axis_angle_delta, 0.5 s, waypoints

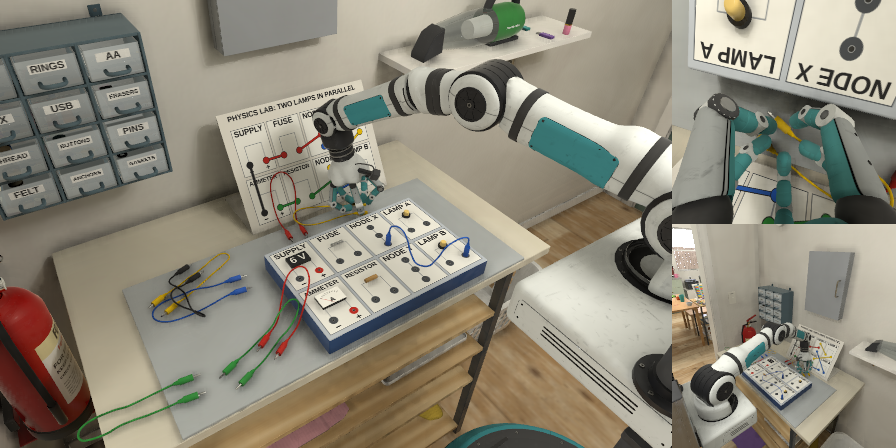R 707 123 41, -20 -22 -96, 62 73 -29, 36, tips 0 -26 133, 23 -8 144, 15 21 133, -15 21 133, -23 -7 144. Base. Camera -129 710 811, 66 -41 -63, -52 -85 1

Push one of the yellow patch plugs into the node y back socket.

position: 0.0 0.0 -0.9; gripper: 3.6; thumb: 0.0 0.0 0.0; index: -0.5 0.2 -0.2; middle: 0.0 0.0 0.0; ring: 0.0 0.1 0.1; little: 0.5 0.2 -0.2
base: 0.0 0.0 0.0
